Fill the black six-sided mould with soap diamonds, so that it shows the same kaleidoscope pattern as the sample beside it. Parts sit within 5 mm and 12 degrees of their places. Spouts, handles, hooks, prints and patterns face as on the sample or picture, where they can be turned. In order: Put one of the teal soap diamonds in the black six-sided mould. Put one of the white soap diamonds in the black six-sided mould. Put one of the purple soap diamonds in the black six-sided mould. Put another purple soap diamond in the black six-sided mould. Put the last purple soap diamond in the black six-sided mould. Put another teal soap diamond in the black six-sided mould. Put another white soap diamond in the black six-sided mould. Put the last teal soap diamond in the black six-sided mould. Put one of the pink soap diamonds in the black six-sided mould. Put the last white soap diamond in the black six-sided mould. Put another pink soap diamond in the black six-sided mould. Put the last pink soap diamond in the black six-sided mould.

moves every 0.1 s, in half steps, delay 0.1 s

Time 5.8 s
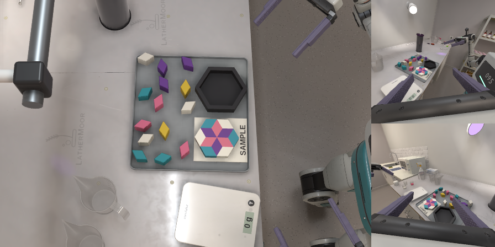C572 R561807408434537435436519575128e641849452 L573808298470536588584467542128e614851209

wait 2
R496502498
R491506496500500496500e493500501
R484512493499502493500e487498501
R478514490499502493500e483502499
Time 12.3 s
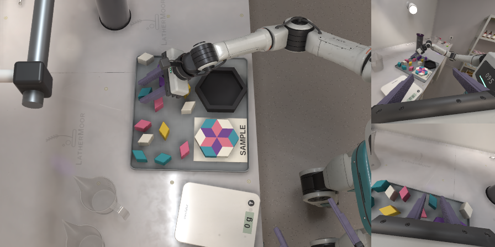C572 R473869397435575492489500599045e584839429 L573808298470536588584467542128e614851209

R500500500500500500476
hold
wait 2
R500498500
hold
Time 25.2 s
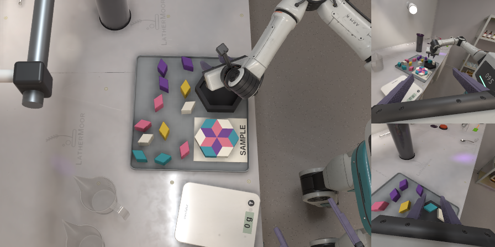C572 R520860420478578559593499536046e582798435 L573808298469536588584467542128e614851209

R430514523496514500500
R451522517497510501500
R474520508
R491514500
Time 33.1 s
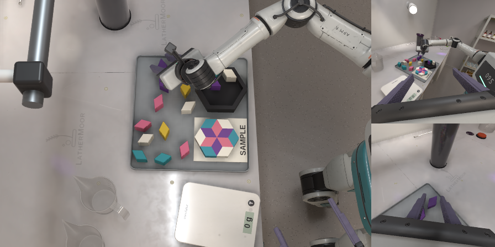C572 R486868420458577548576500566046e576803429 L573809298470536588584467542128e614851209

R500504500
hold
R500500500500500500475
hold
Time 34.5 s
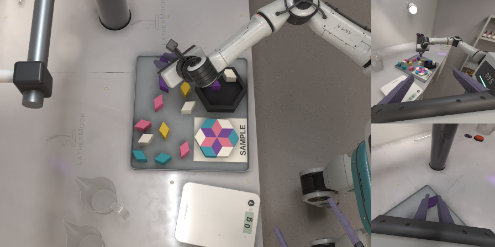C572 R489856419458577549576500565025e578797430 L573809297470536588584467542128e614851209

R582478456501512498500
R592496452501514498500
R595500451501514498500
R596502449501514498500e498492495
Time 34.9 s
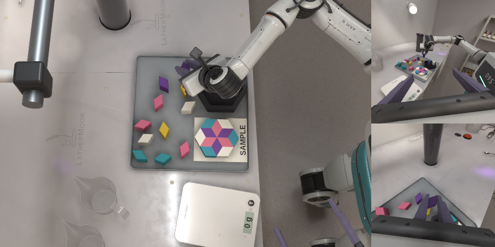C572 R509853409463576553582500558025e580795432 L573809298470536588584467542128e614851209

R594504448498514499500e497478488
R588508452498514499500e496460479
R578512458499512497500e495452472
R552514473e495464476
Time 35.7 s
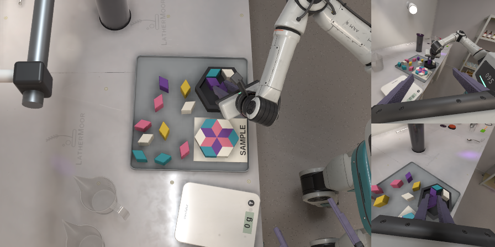C572 R531857397469577556588500548025e579786426 L573808298470536588584467542128e614851209

hold
hold
hold
R500510500
R500522500
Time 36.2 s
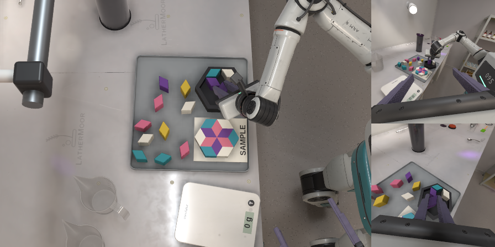C572 R531858397469577556588500548025e579786426 L573808297470536588584467542128e614851209

R500532500
R501536498
R501530498
R500522500
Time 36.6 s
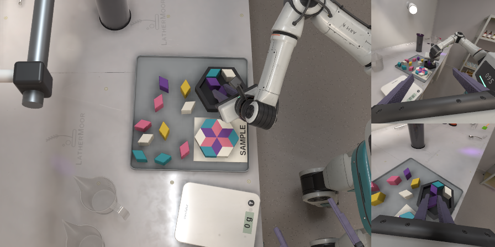C572 R531865397469577556587500548025e577789425 L573809298470536588584467542128e614851209

R500516500
R500510500500500500510
R500504500500500500506
hold
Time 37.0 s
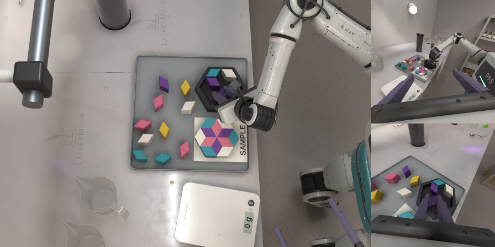C572 R531867397469577556588500548025e577791425 L573808297469536588584467542128e614851209

hold
hold
hold
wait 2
R500484500500500500515
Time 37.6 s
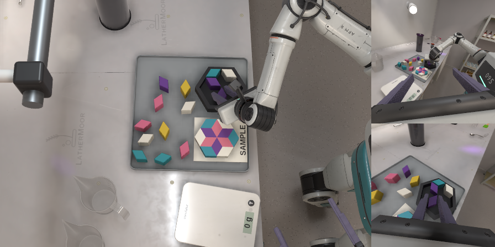C572 R531867397469577556588500548031e577791425 L573808298470536588584467542128e614851209

R495470502500498500500
R469464506500488500500
R441466513500476500500
R424480518500470500500e518490519
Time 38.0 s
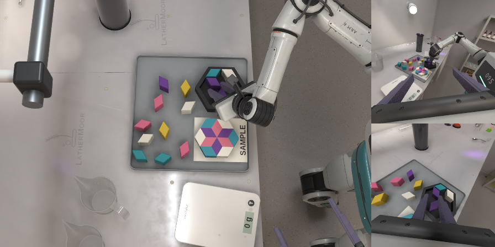C572 R524860398464577553583500556046e579788428 L573808297470536588584467542128e614851209

R417494519500466500500
R415498519500466500500
R415500519499466502500
R415504519499464502500
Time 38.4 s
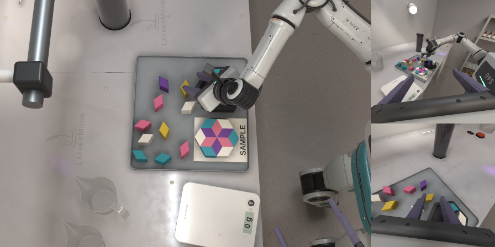C572 R505859402453577542566500575046e582789432 L573808298470536588584467542128e614851209

R417506518499464502500
R423512516499468502500e501512507
R435518512500472500500
R463520505500484500500
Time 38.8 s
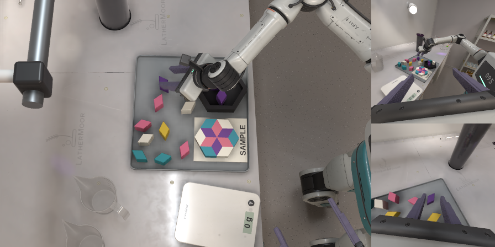C572 R489862406444578529546500589046e582792433 L573808297469536588584467542128e614851209

R487516501499494502500
R498510499
hold
hold
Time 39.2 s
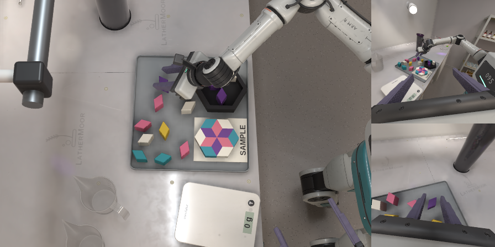C572 R487864406443577527543500590046e582794434 L573808298470536588584467542128e614851209

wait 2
R500504500
R500510500
R500516500
R500520500
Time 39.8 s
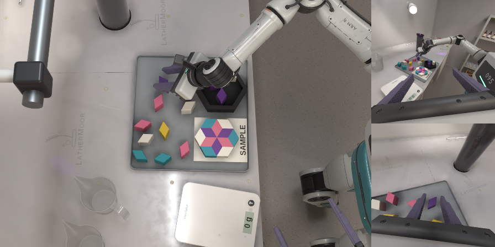C572 R487866406443577527543500590046e582795434 L573808298470536588584467542128e614851209

R500516500
R500512500
hold
hold
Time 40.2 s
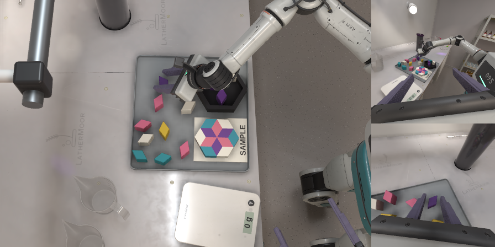C572 R487869406443577527544500590046e581796434 L573808298470536588584467542128e614851209

R500498500500500500475
hold
R500500500
hold
hold
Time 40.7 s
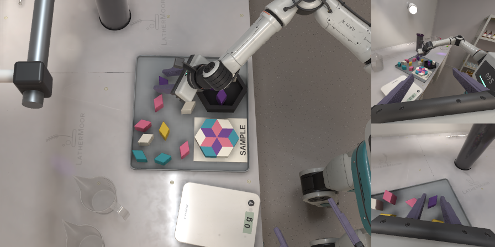C572 R487869406443577527544500590027e581796434 L573808298470536588584467542128e614851209

hold
R500498500
R500484500
R503466499500500500495
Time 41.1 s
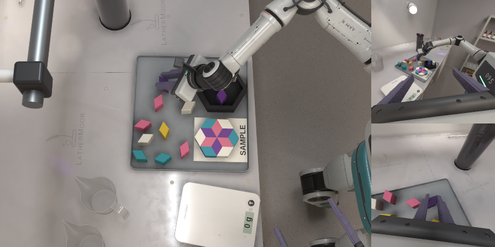C572 R487867406443577527543500590025e582795434 L573809298470536588584467542128e614851209

R510442498500492500500
R518430499500484500500e532470526
R529446500500476500500e547480541
R538472499500468500500
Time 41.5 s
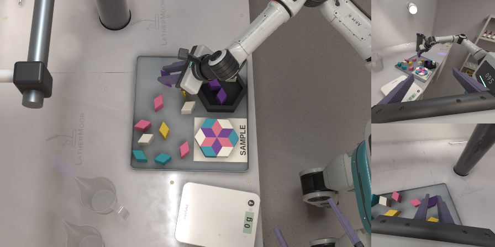C572 R491855406440577521533500594025e588791439 L573808297470536588584467542128e614851209

R540490498500464500500
R538498498501464498500
R539500496501464498500
R541500497500464500500
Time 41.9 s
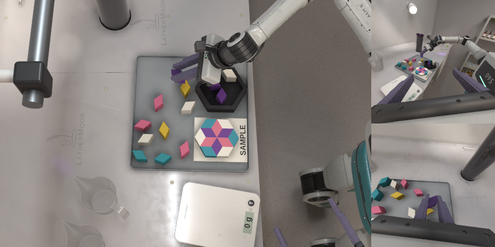C572 R501853405437577502502500600025e601795450 L573809297470536588584467542128e614851209

R540500498500464500500
R540500498500464500500
R541502497500466500500
R543502497501464498500
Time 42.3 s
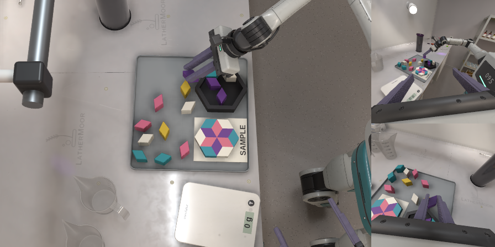C572 R509854405438577487478500598025e613801457 L573808298470536588584467542128e614851209

R541500497501464498500
R541500497500464500500
R543500497500464500500
R542502499501464498500
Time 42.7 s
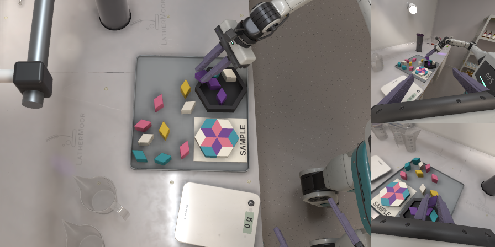C572 R519853404444577470453500588025e622806460 L573808298470536588584467542128e614851209

R542502499501464498500
R541502497500464500500
R543504497500464500500
R543504497500464500500
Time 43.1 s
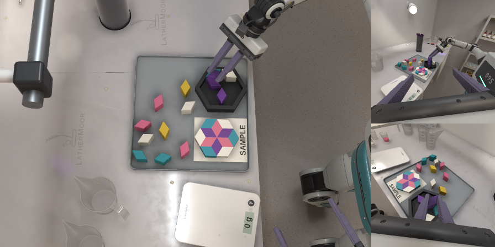C572 R528854403454577456430500572025e628809462 L573808298470536588584467542128e614851209

R540504498500464500500
R538506498500466500500
R529510500501476498500
R515512500501488498500
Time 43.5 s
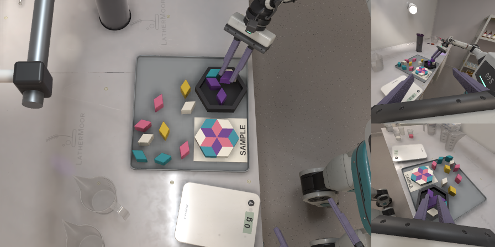C572 R536855403466577446416500554025e630811462 L573808298470536588584467542128e614851209

R507510499
R502506501500498500500
R500504500
hold
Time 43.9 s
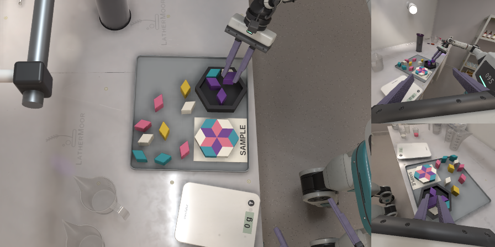C572 R537857403467577445414500551025e630811462 L573808298470536588584467542128e614851209

hold
hold
R500510500
R500522500
R499532502
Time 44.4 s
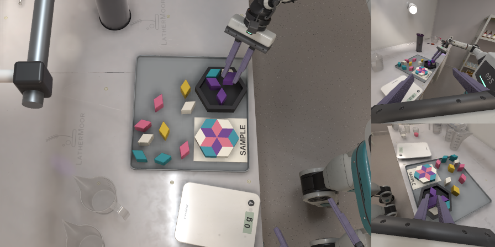C572 R537858403468577446414500551025e630811462 L573808297470536588584467542128e614851209

R499536502
R500530500
R500522500
R500516500
